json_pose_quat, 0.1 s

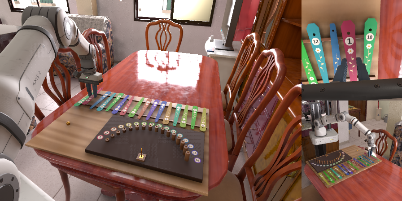R 642 418 48, 0 0 -100, -26 97 0, 20. Base. Camera 76 -258 513, 75 43 -51, 51 -86 3
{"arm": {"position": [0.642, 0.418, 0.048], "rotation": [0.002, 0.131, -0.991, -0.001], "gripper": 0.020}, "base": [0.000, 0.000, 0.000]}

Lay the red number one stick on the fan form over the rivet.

{"arm": {"position": [0.626, 0.392, 0.087], "rotation": [0.001, 0.061, -0.998, -0.001], "gripper": 0.015}}
